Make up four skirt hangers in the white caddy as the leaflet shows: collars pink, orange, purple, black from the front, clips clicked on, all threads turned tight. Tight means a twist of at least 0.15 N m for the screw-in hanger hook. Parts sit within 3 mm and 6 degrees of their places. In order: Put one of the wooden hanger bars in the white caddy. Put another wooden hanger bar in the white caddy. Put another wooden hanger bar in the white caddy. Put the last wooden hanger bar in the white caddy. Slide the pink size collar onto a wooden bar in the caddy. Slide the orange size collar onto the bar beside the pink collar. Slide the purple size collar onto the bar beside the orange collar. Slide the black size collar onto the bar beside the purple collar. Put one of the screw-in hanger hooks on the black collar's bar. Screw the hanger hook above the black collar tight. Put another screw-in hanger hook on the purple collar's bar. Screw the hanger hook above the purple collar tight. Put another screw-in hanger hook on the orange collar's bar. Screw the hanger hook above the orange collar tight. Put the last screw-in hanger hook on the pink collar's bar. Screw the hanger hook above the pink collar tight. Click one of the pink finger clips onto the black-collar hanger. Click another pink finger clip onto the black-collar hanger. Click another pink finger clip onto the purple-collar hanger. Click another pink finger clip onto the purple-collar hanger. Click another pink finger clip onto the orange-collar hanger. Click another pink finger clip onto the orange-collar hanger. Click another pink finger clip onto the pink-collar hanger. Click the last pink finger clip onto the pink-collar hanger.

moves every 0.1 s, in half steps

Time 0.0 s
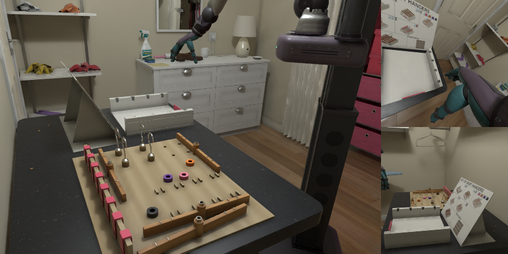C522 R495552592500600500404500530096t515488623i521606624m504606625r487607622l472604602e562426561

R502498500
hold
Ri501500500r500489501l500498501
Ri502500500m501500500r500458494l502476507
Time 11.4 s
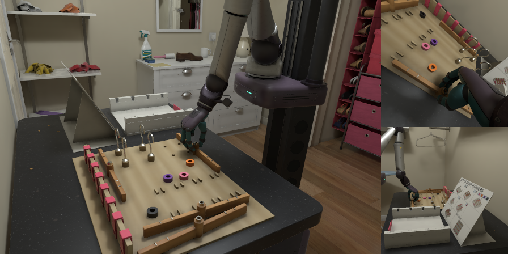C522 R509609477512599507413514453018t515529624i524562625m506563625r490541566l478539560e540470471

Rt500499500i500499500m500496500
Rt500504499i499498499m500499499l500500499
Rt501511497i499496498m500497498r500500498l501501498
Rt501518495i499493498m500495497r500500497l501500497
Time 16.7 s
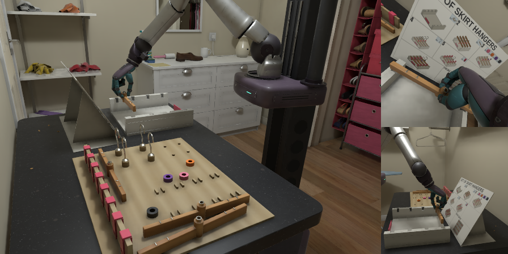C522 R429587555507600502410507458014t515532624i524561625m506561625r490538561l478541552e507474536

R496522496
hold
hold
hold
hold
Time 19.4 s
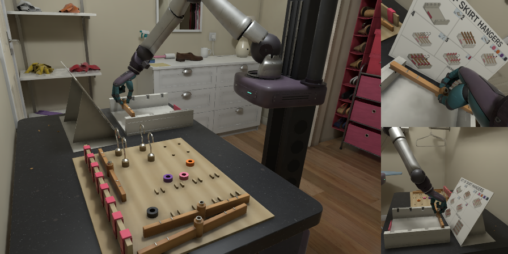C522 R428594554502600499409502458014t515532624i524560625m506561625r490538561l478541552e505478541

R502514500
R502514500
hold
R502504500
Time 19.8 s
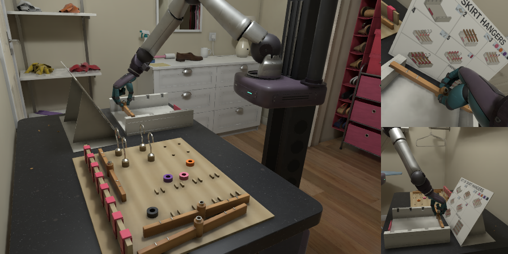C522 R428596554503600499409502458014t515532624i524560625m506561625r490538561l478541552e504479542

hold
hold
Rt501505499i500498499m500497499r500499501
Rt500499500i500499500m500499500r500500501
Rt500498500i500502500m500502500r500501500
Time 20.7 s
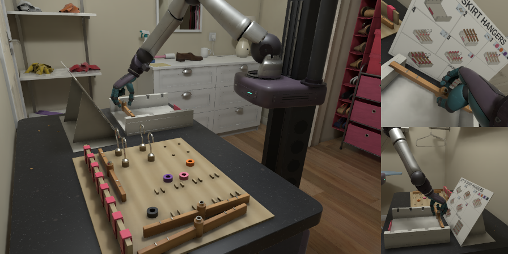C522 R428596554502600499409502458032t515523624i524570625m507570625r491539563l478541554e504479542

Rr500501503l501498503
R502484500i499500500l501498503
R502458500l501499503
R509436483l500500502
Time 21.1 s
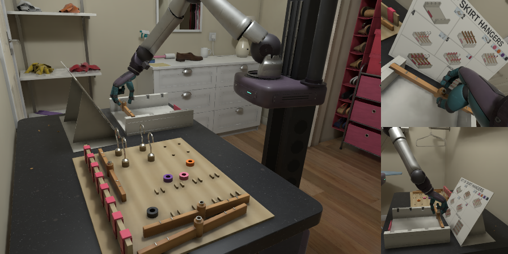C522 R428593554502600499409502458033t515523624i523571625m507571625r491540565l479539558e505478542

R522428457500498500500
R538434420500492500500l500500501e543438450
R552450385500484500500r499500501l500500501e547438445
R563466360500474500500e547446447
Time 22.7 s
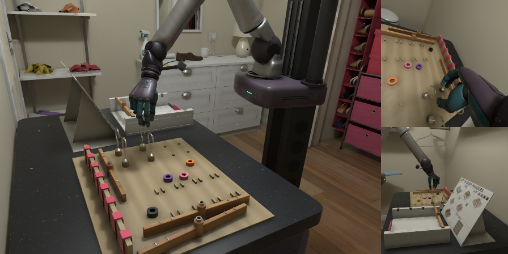C522 R470582462501600500477501403033t515523624i523571625m506571625r490540566l479539559e521460513

R570510346498444502500
R570508346498446502500
R570510346500446500500
R570510348500448500500
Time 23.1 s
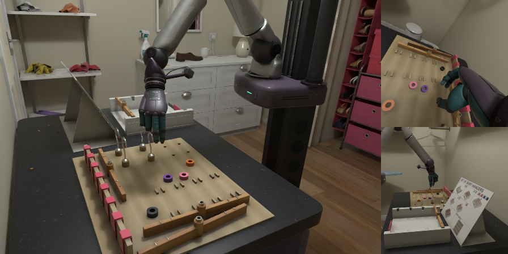C522 R482584435500600501509501400033t515523624i523571625m506571625r490540566l479539559e520464500

R570514348498450500500e501546408
R570514348498452500500
R570516348498454500500
R570518348498458500500
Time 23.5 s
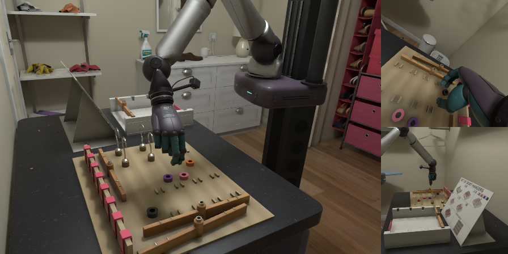C522 R493587409500600500536500407033t515523624i523571625m506571625r490540566l479539559e521473484

R570522350498462500500
R568528354498468500500e521582405
R563536364498474502500e525590405
R552544387498482502500
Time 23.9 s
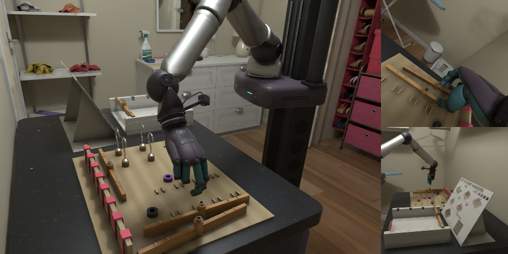C522 R504592385500600500553500415033t515523624i523571625m506571625r490540566l479539559e524486468

R538550420
R524542453498496500500
hold
R506510494
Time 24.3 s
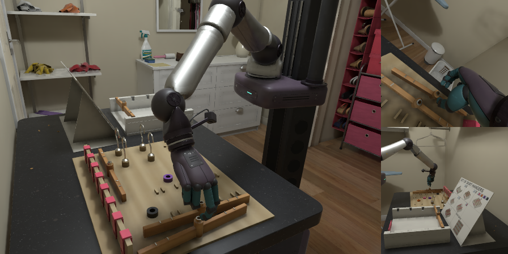C522 R508599376500600500556500417033t515523624i523571625m506571625r490540566l479539559e526496460

hold
hold
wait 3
R500496504
R500496506
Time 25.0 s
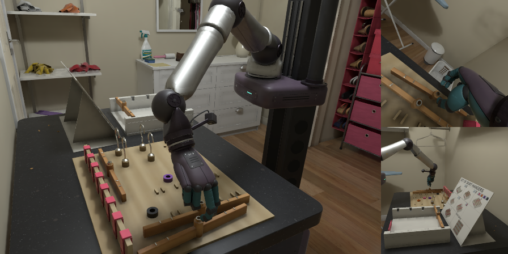C522 R508599376500600500556500417033t515523624i523571625m506571625r490540566l479539559e526497460

hold
hold
hold
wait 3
R500520502
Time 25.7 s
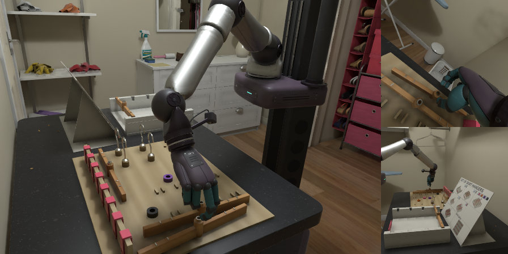C522 R508599377500600500556500417033t515523624i523571625m506571625r490540566l479539559e526496461

R498542502
R498558502
R500554502
R502536504
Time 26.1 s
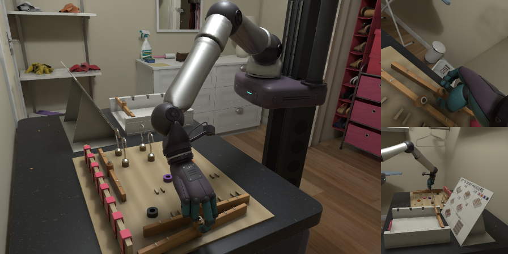C522 R508608376500600500556500417033t515523624i523571625m506571625r490540566l479539559e524502459

hold
R500504504500502500500
hold
hold
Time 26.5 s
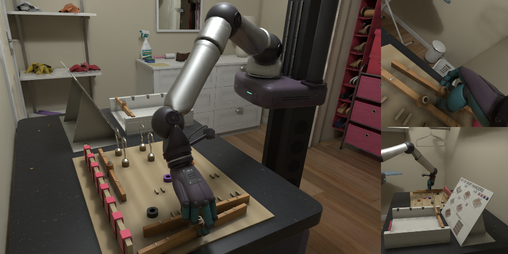C522 R508609377500600500555500416033t515523624i523571625m506571625r490540566l479539559e523504459

R502498502
Rt500505500i500495500m500495500
hold
Ri500495500
Rt500504500i500495500m500495500
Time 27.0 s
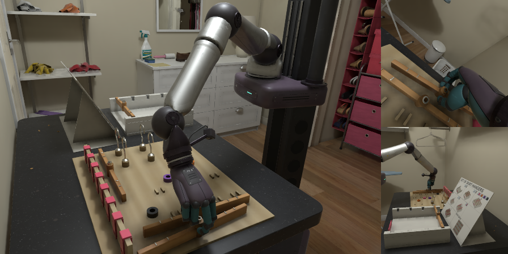C522 R508609377500600500555500416023t515527624i523565626m506566625r490540566l479539559e524504459

Rt500504500i500495500m500495500
Rt500504500i500494500m500495500
Rt500504500i500494500m500495500
Rt500502499i500498499m500499499
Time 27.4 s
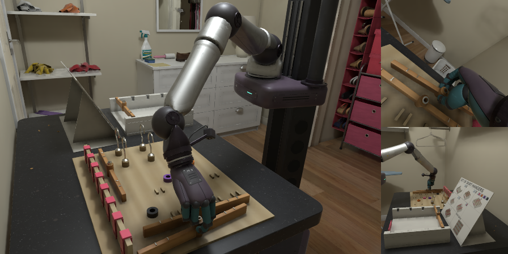C522 R508609377500600500555500416016t515530625i524560626m507561626r490540566l479539559e524504459

Rt501509497i499496498m500497498r500501498l500501499
Rt501516495i499494497m499495497r500500497l501500497
Rt502517494i499492497m499493497
Rt501516495r500500497l501501497
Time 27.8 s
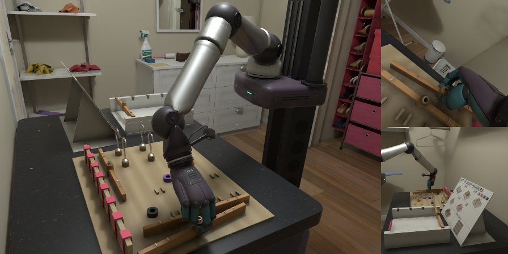C522 R508609377500600500555500416014t515532623i524560625m506561625r490540564l479539557e524504459

Rm500492497r500500497l501501497
hold
Rr500500497l500500498
hold
Rr500498501l500500498
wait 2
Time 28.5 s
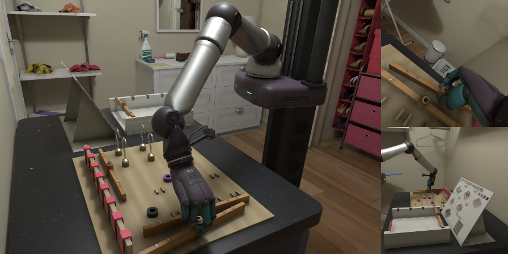C522 R508609377500600500555500416014t515532624i524560625m506561625r490538561l479540552e524504459

Rr500499502
Rr500499502
Rr500499502
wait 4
R500480502
R500458504
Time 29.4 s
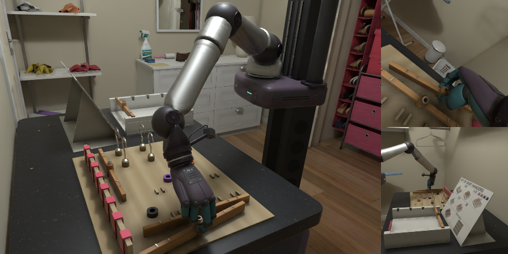C522 R508608377500600500555500416014t515532624i524560625m506561625r490537563l479540552e524503459

R497420512500502500500
R494390528500506500500e518414529
R483374557500514500500e519386551
R475374589500520500500e518374571
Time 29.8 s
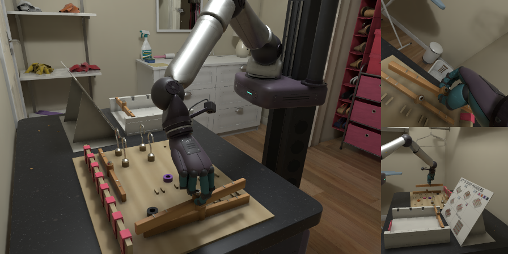C522 R506591382500600500551500414014t515532624i524560625m506561625r490537563l479540552e526490464

R464392618500528500500e513376589
R457414638500532500500e511388600
R454436651500538498500e512404604
R452452659500540498500e513416601
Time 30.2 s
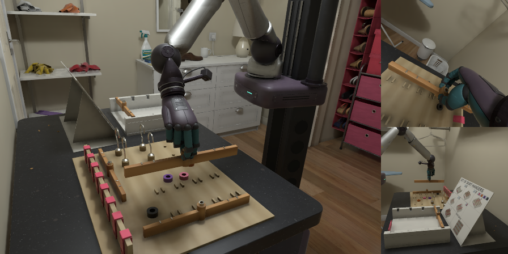C522 R498577405500600499533499406014t515532624i524560625m506561625r490537563l479540552e528470481

R453466661500542498500
R451474663500544500500
R451480663502546500500
R451484665502548500500
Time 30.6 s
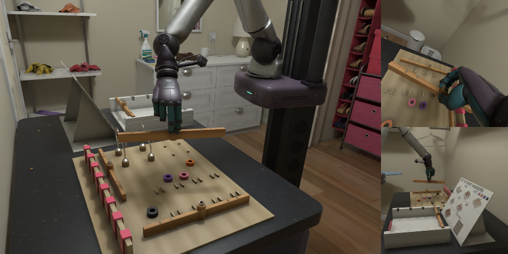C522 R490572432500600499508499400014t515532624i524560625m506561625r490537563l479540552e530458498

R451490665500550500500e524462575
R451494665500552500500
R451496665500552500500
R451498665500552500500
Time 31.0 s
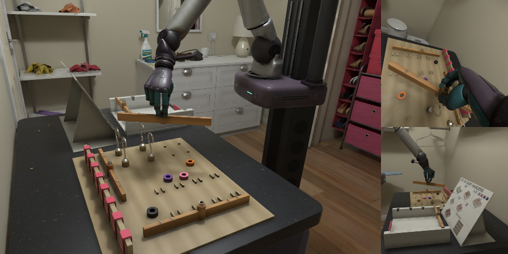C522 R481571459500600498477498403014t515532624i524560625m506561625r490537563l479540552e534452511

R451500665500552500500
R451502665500552500500
R451504665500552500500
R451506665500552500500e498498536
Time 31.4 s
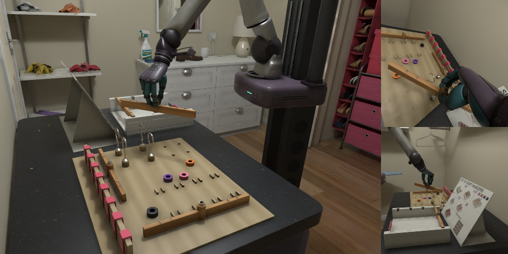C522 R472572487499600498449498414014t515532624i524560625m506561625r490537563l479540552e535450520

R449506665500550500500
R451508663500548500500
R451510663500546500500
R451512663500544500500
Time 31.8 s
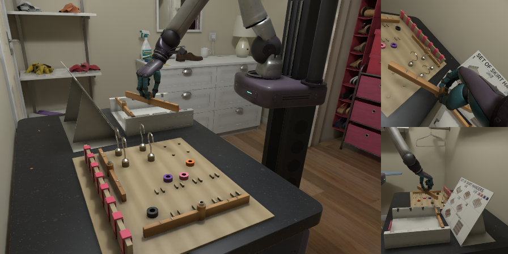C522 R463574514499600497427498432014t515532624i524560625m506561625r490537563l479540552e533451526

R451514663502542500500
R451516663502540500500
R451522663502536500500
R453526661500532502500e447544549
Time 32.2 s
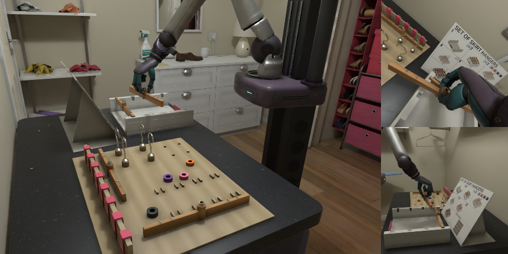C522 R454577542499600498413498450014t515532624i524560625m506561625r490537563l479540552e526456534

R456536649500524502500
R461544632500518502500
R473554596
R485554557
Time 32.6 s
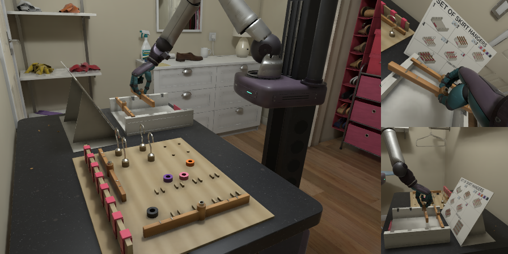C522 R447585562498600498409498459014t515532624i524560625m506561625r490537563l479540552e517465543

R495540524
hold
R502504502502502500500
hold
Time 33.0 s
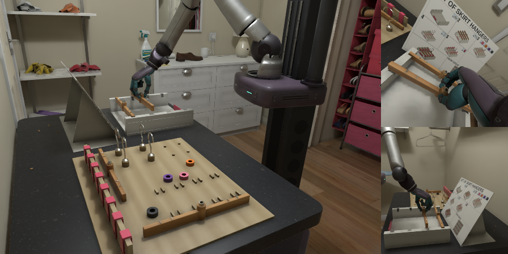C522 R447589564498600498409498459014t515532624i524560625m506561625r490537563l479540552e514468546

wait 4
R502498498
hold
hold
R502498498
hold
hold
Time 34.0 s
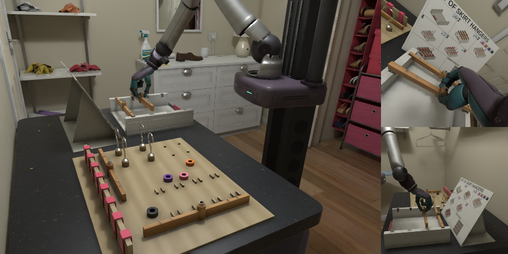C522 R447589564498600499409498459014t515532624i524560625m506561625r490537563l479540552e514468546

R500504498500502504500
R500508498500502508500
R500514500
R502514500500502504500
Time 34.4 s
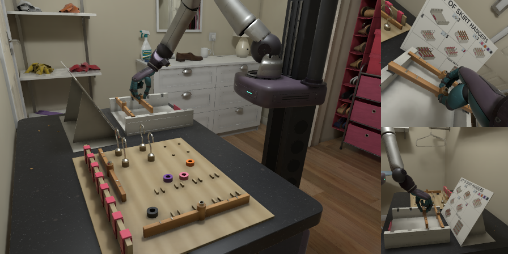C522 R446590564495600499408495460014t515532624i524560625m506561625r490537563l479540552e514469547

R502514500
R502510500
R504508498
R504504496
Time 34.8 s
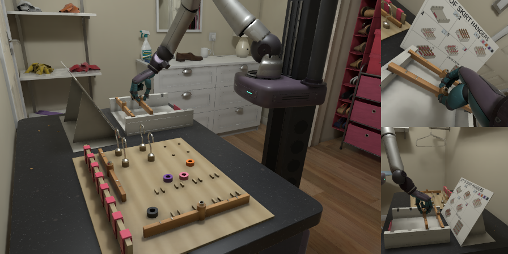C522 R446592564495600499408495461014t515532624i524560625m506561625r490537563l479540552e513470548

R504504494
R504502494
R504504496
R504506498
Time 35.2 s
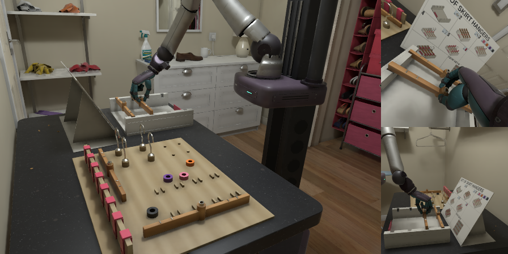C522 R446593563495600499408495461013t514532624i524560625m506561625r490537563l479540552e513470548

R502512500
R502514500
R502514500
R502512498
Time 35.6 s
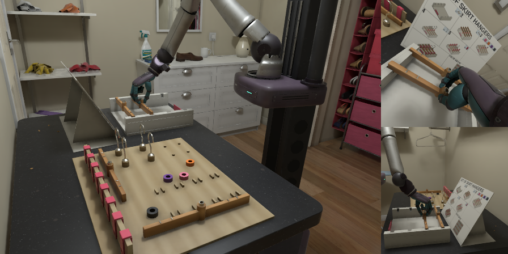C522 R446596563495600499408495461013t515532624i524560625m506561625r490537563l479540552e512472549

R502508498
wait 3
R502500500t501508498i499496499m500496499r500499501
Rt500499500i500499500m500499500r500500501
Rt500498500i500502500m500502500r500501500
Rt500496500i500504500m500504500r500501499
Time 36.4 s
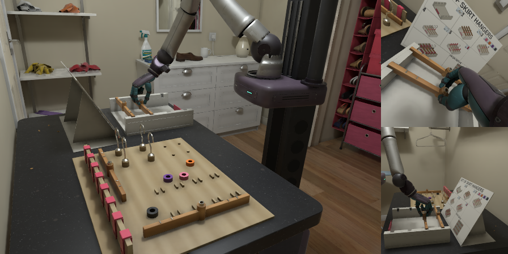C522 R446596563495600499408495461016t514530624i524561625m506562625r490536564l479540552e511472550

R502500500t500493500i500510500m500509500r500501500l500500502
Rt500492500m500508500r500501501l500499503
Rt501496500m500505500r500502502
Rr500503502l500499505
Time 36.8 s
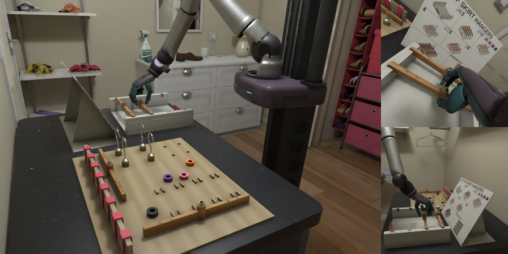C522 R446597563495600499408495461033t514523624i524570625m506571625r490538565l479539555e511472550

R502484500r500502500l500500504
R502460500t500500501i499500500r500501501
R507438486
R516432461500498500500l500500501
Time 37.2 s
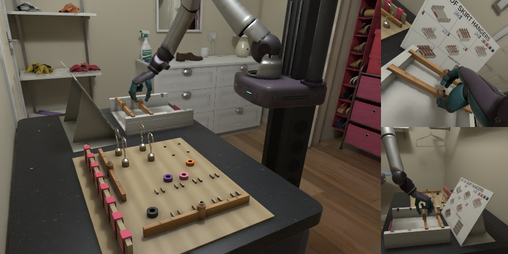C522 R447592563495600499408495461033t515523624i524571625m506571625r490540566l478539559e514469548

R528438426500492500500
R540452392500484500500e545448444
R549466365500476500500
R556478353500470498500
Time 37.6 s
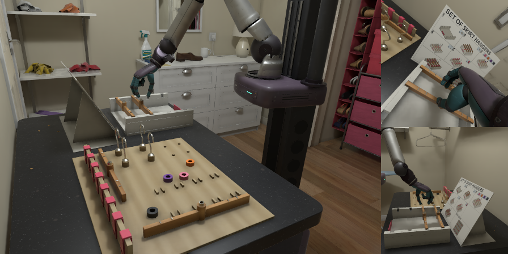C522 R452583547495600499411495454033t515523625i523571625m506571625r490540566l478539559e521460540

R558486349500464498500
R558492349500460498500
R556496349500456498500
R556500349500454498500
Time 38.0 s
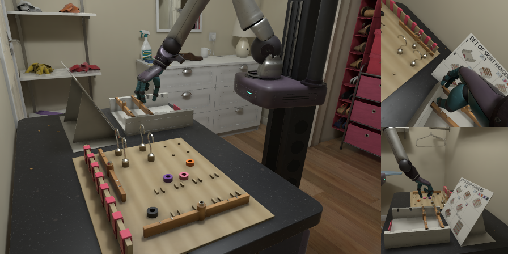C522 R462581522496600498423496436033t515523625i523571625m506571625r490540566l478539559e527455532

R558502349500452500500
R558504349500450500500
R558504349500448500500
R556504349500446498500
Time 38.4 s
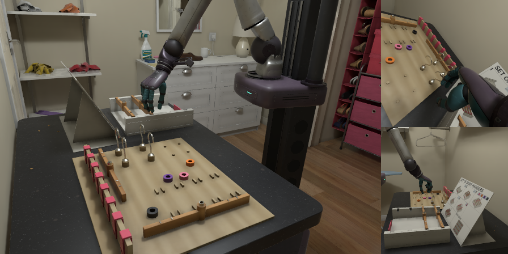C522 R471582496497600498445497417033t515523625i523571625m506571625r490540566l478539559e528454526

R556506349500446498500e489508445
R556506349500446498500
R556508349502446500500
R556510349502446500500
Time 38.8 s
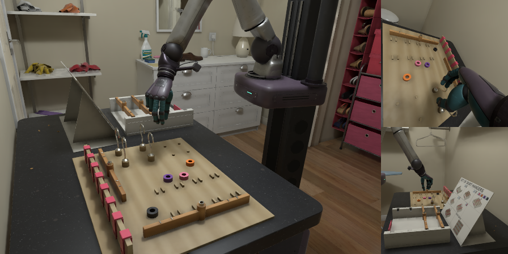C522 R481583470499600498474498404033t515523625i523571625m506571625r490540566l478539559e526456516

R556510349500448500500
R558510351500448500500
R558510351500450500500e489532414
R556512351500452500500e495536406
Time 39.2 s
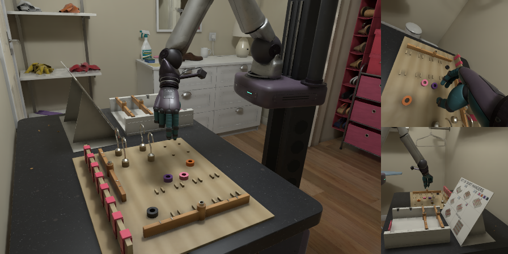C522 R490585445499600499504499400033t515523625i523571625m506571625r490540566l478539559e524461504

R556514349500454500500e499542402
R556516351500456500500e501548402
R556518351500460500500e505554402
R556522353500464500500e509560401
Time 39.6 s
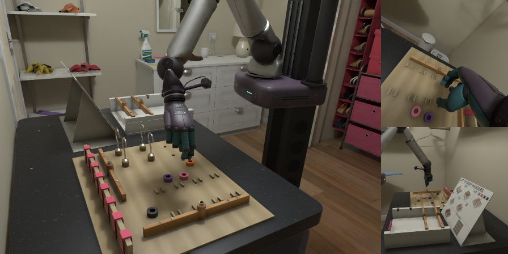C522 R500588419500600499530500405033t515523625i523571625m506571625r490540566l478539559e524468487

R555528359500470500500e513566403
R551534369500474500500
R542540392498482500500
R530546424
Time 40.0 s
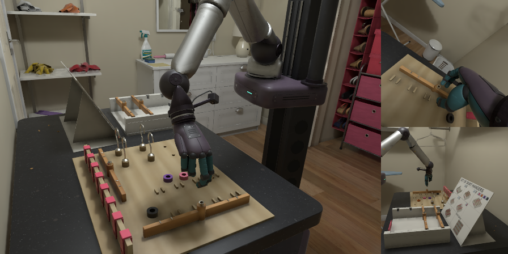C522 R508594396500600500545500411033t515523625i523571625m506571625r490540566l478539559e526480472

R518538457
R509524481
R504508494
hold
